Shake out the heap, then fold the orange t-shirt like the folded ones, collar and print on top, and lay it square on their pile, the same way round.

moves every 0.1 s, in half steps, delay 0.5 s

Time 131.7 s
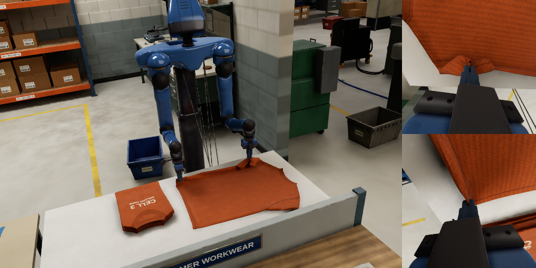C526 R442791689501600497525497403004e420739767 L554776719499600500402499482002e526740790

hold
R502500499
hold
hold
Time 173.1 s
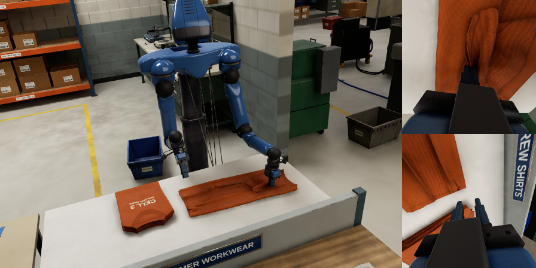C526 R457753639520582446522443421029e429745738 L579794668497600508464492593002e547737737

L496484506493498499500
hold
hold
hold
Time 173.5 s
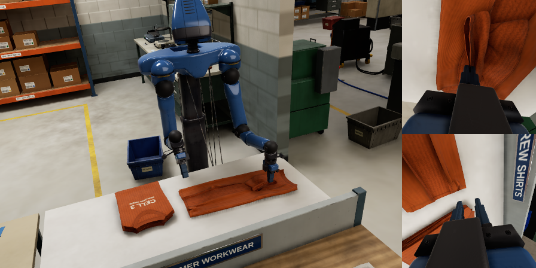C526 R457753639520582446522443421029e429745738 L578788671501600498462502593002e544740745

hold
hold
L500500500499500498500
hold
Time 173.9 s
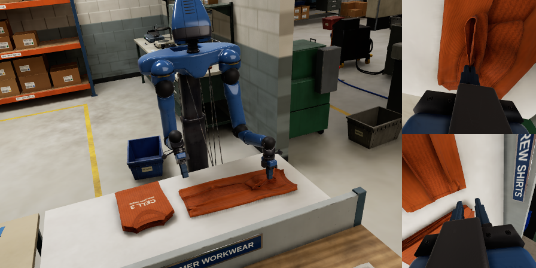C526 R457753639520582446522443421029e429745738 L577786672502600494462507592002e543741747

hold
hold
hold
hold
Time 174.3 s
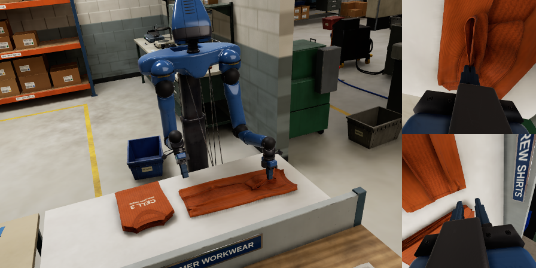C526 R457753639520582446522443421029e429745738 L577786672502600494462507592002e543741747

L495492513490498498500
L489484525482494495500
L487484530480492494500
L486486528480492494500
L486492528480492494500
L487496525481492495500
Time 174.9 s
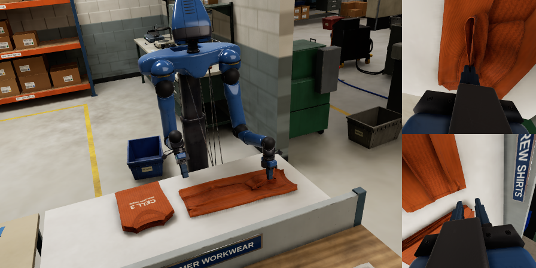C526 R457753639520582446522443421029e429745738 L577785672504600491461510592002e542742749

L487500525479492496500
L487502525479492496500
L485506526479492496500
L485512526479492496500
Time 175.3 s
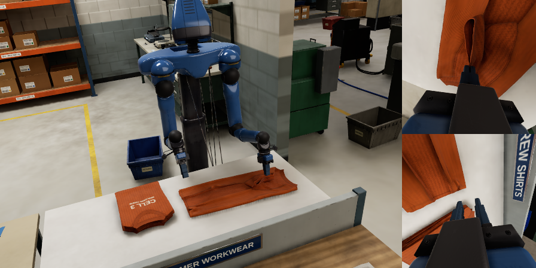C526 R457753639520582446522443421029e429745738 L574782680510596474456527586002e535745763

L487516525479490498500
L489520525479490498500
L489524525479492496500
L488524523479492498500
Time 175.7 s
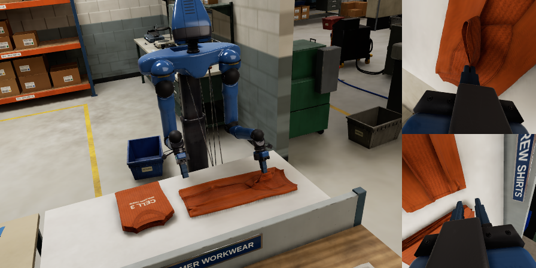C526 R457753639520582446522443421029e429745738 L571783684514591462452540578002e529745777

L492516517487494499500
hold
hold
hold
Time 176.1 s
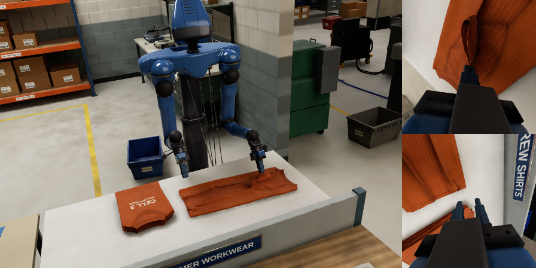C526 R457753639520582446522443421029e429745738 L568787690519584449448553568002e522742791

hold
hold
hold
L490502507498496501500
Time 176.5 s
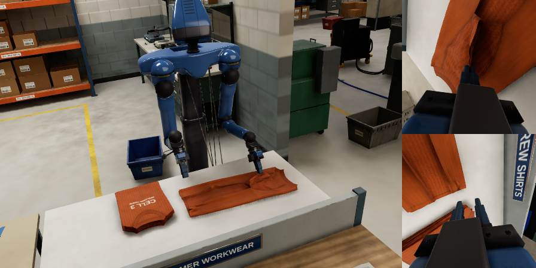C526 R457753639520582446522443421029e429745738 L567789692520581445447557563002e519741796

L481506513495492504500
L478506514494490507500
L479506516494490507500
L480508513493490505500
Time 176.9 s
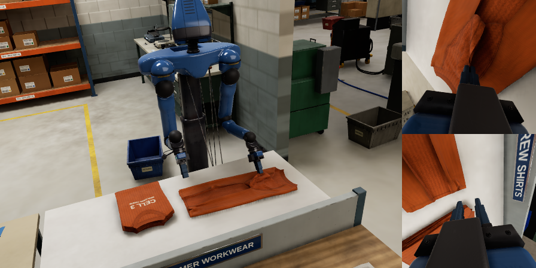C526 R457753639520582446522443421029e429745738 L567789692521581445446557563002e519741796

L480508513493492505500
L487504510
L495500504501498502500
hold
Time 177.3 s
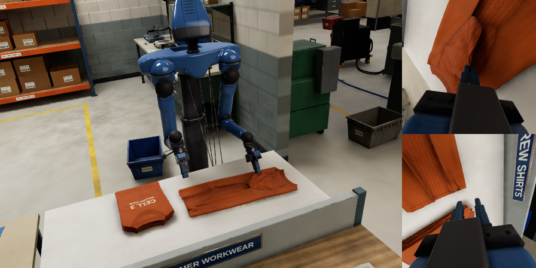C526 R457753639520582446522443421029e429745738 L563791695521580443440556557002e518739801

hold
hold
hold
L500500500500500500522
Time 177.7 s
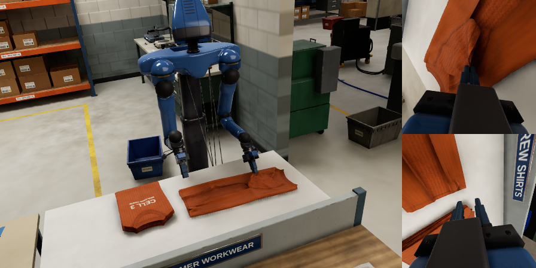C526 R457753639520582446522443421029e429745738 L560792697521579442437556553002e518737805

hold
hold
hold
hold
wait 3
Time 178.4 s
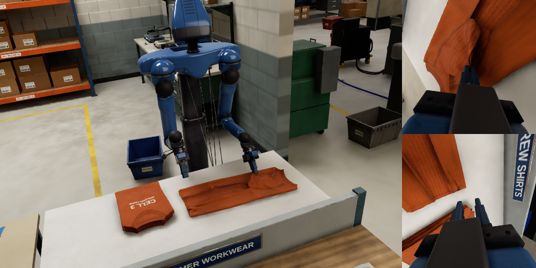C526 R457753639520582446522443421029e429745738 L560792697521579443437556554002e519737804

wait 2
L499498503500500500505
L499496503
L499494507502494504507
L496492515504486509500
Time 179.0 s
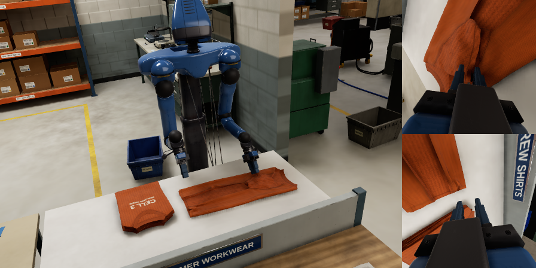C526 R457753639520582446522443421029e429745738 L560792697521579443437556553024e519737804

L493486523506482513503
L492482526508480514500
L494480520508480514503
L498478516509480516500
L506478513509478516500
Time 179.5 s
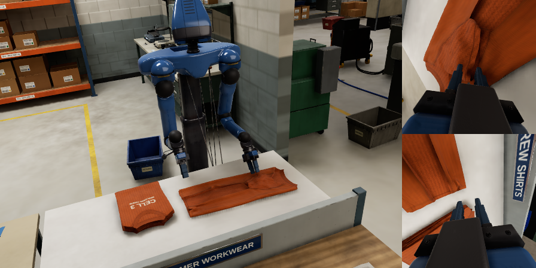C526 R457753639520582446522443421029e429745738 L560791698522580444434554552031e519737805

L511476510508478514500
L518474512506480515505
L524474516507480516500
L527472517508480514500
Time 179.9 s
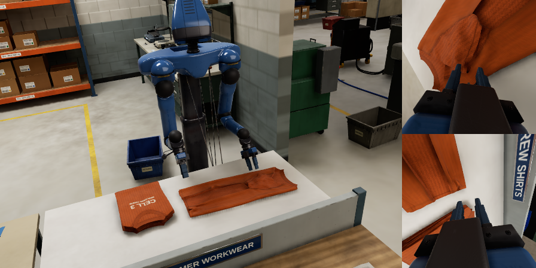C526 R457753639520582446522443421029e429745738 L558787703521585452421544544037e519737806

L531470517508480514500
L536468517508480514505
L539466518508478514500
L531474515507484512500
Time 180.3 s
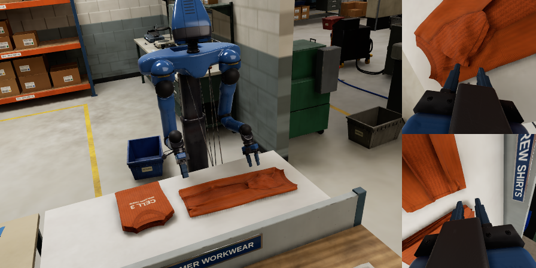C526 R457753639520582446522443421029e429745738 L561781706517590460411531532042e517739800

L517488508
hold
hold
hold
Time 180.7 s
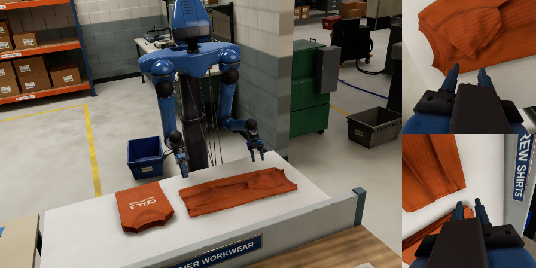C526 R457753639520582446522443421029e429745738 L569775710513594468404520519047e518742790

hold
L500500500500498500500 B499500501
B499503508
B498508520
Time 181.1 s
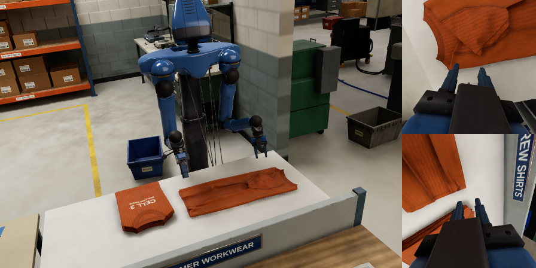C526 R457753639520582446522443421029e429745738 L572772711510595471402515515047e519742787

B497514534
B495520547
B494524558
B493526566
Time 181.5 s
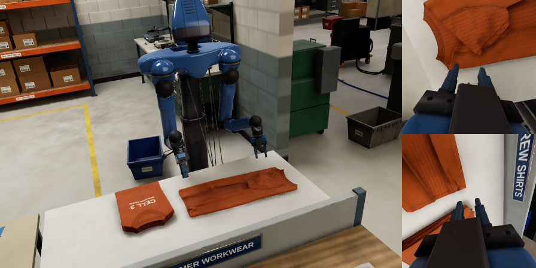C526 R457753639520582446522443421029e430745738 L572772712511595471402515514047e519742788

B492528571
B491529572
B492528570
B493525566
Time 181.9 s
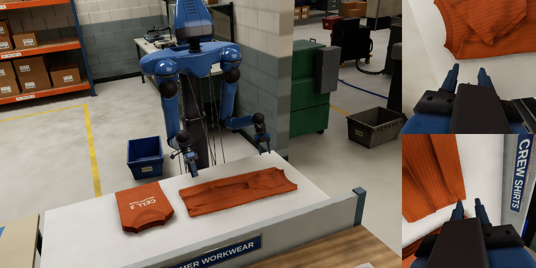C526 R478753642526582449531443424029e442745737 L584772727515595473401516502047e523742799

B494522558
B494519548
B496514536
L497498497 B498508523
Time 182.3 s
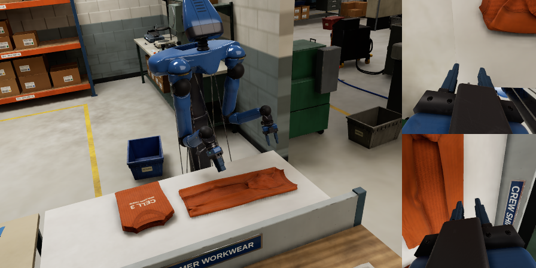C526 R517753654536582456547443433029e460745739 L601772760520595476403515481047e526742817

hold
hold
hold
hold
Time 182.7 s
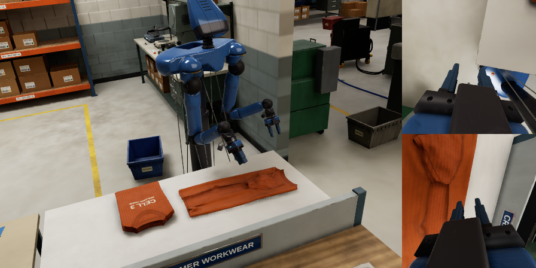C526 R544753670543582462558443442029e472745743 L609772788523595480408515465047e525742829

hold
hold
hold
hold
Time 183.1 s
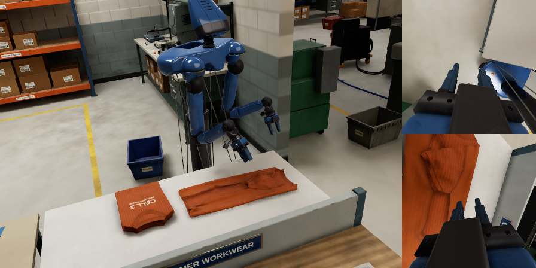C526 R547753672544582464559443443029e473745743 L609772791524595481409515462047e525742830

hold
R521502493505514498500 L498496475501500502500
R543504488509530496503 L496492451502502504500
R551504486509534496500 L498490442502502505500
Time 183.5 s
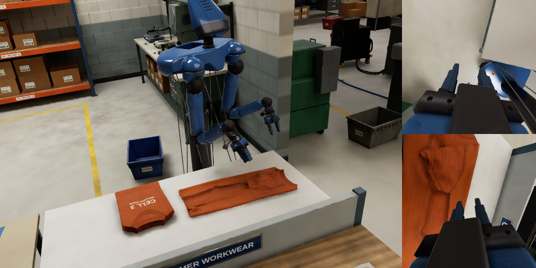C526 R547753672544582464559443443029e473745743 L609772792524595481409515462047e525742830

R551504486508534494500 L497492444501502506500
R547504488510534493500 L496492445501502506500
R544504490510534493500 L494490446500502504500
R544504490511534495500 L494490446500502504500
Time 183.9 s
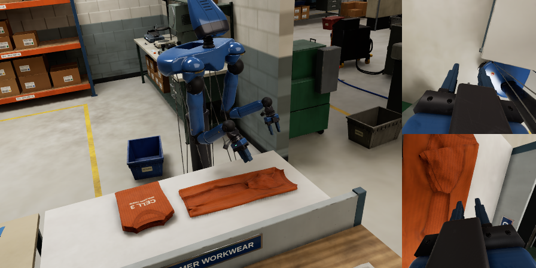C526 R550753671542582462554444437029e476745739 L609771788523595481408515463047e529743831

R544506490511534495503 L492492447501502506500
R544508490510534493500 L495494448501502506500
R544508491508534494500 L495496450501502506500
R542506492509534496500 L494496450500502504500
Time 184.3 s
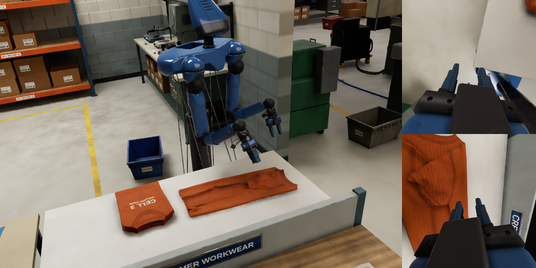C526 R561754668535584458533447422032e485744733 L608770775519597482407511464047e538745828

R540506491511534495500 L492496451500502504500
R539506494510534493500 L492496451501502506500
R537508495510534493504 L491498454
R538508497510534493500 L491498454502502504500
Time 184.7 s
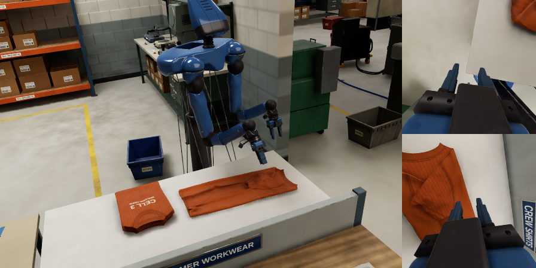C526 R570756665527586457509453412035e496742728 L607768764515597482407508465047e546745822

R536508497511534495505 L491500454501502506500
R535510495511534495500 L491500456501502506500
R535510495510534493500 L490500456501502506500
R536510497508534494500 L490500456
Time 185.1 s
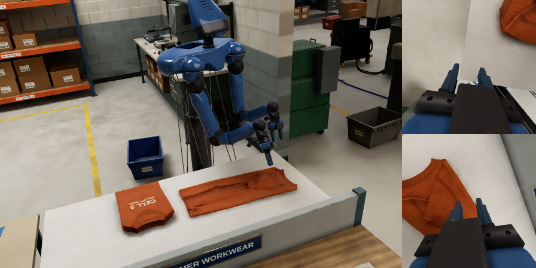C526 R580758664519588457483460410035e506739724 L605768753511598483406505467047e551744816

R537510499508534494500 L490500458500502504500
R534510498510532493500 L490500458501502506500
R532512499511534495504 L490500458502502505500
R532514499511534495500 L488502457502502504500
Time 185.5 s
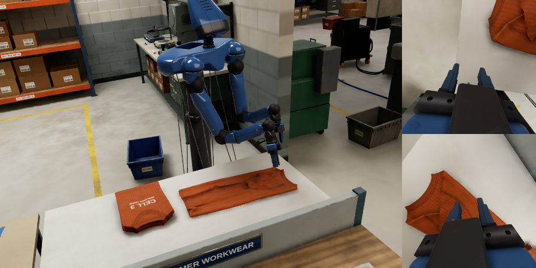C526 R588760663511591460458468415040e515734720 L603768743507598484405501468047e555743809

R532514499510534493505 L489502459500502504500
R530512500510534493500 L488502462501502506500
R531512502510534493500 L488502462
R531514502510534493500 L488504462500502504500
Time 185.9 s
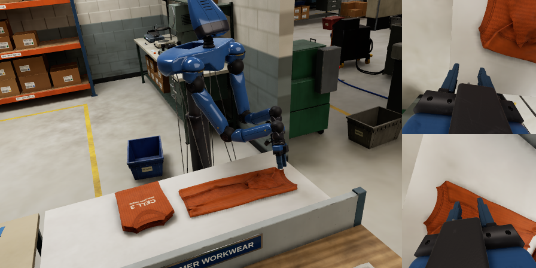C526 R595763662505593465436476427040e524728716 L601768733503599485405498469047e559741802

R529514502510532493500 L487504464501502506500
R529514502511532495503 L487504464501502506500
R528514503509532496500 L487506466
R516508502505520496500 L493504479501500502500
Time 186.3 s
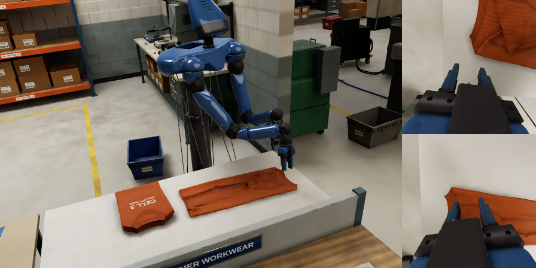C526 R602766662501596472418484445045e532721713 L599769724499599486405495470047e561739796

hold
hold
hold
hold
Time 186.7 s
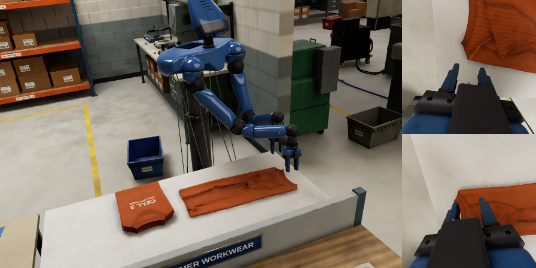C526 R609769663498598479406491466048e539712709 L596770716495599487404491472047e562737790

hold
R502500499
R502500499
hold
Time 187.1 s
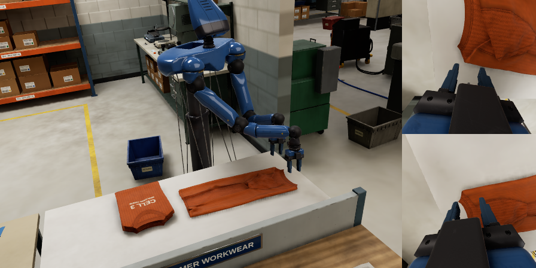C526 R611770663498598481404493472048e540712709 L595770714494599487405491471047e563737789

hold
R500500500 L500500500
R500508500e502508499 L500508500e500510500
R500524500e502524499 L500524500e500526500
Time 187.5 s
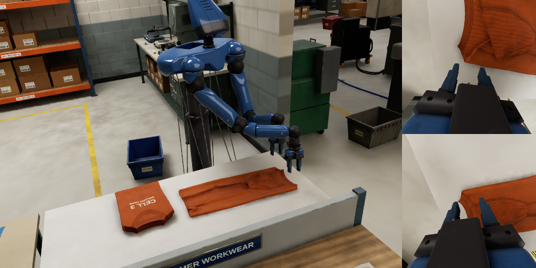C526 R611770663498598481404493472048e540712709 L595770714494599487405491472047e563737789

R498540501e500538500 L500540500e501538502
R500550500e500540500 L500550500e499542503
R500548500e502538499 L500546500e499542503
R500538500e502538499 L501540502e500540500
R500538500e500538500 L500538500e500540500
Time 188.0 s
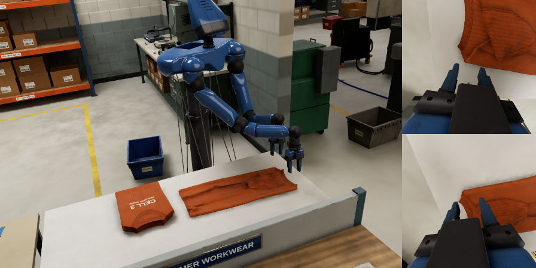C526 R611772663498598480404493472048e540714709 L595772714494599487405491472047e563739789

R498536501e500538500 L500536500e500540500
R498526501e500538500 L500526500e501538497
Re500524500 Le501524497
hold
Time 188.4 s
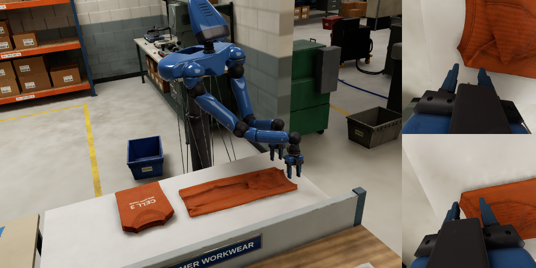C526 R611782663498598481404493472048e540723709 L595782714494599487405491472047e563748790

R500498500
hold
hold
R505518502 L499520498
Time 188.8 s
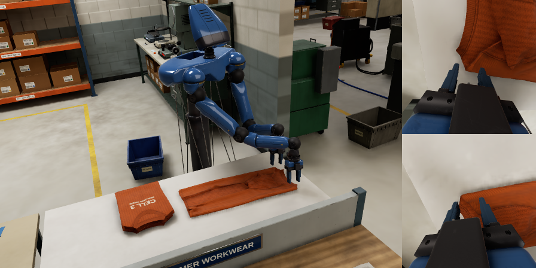C526 R611789663498598481404493472048e540731709 L595789714494599487405491472047e563755789

R512534501 L498536495
R512536501 L498538495
R510530502500500500500 L498532496
R503528503 L497530499
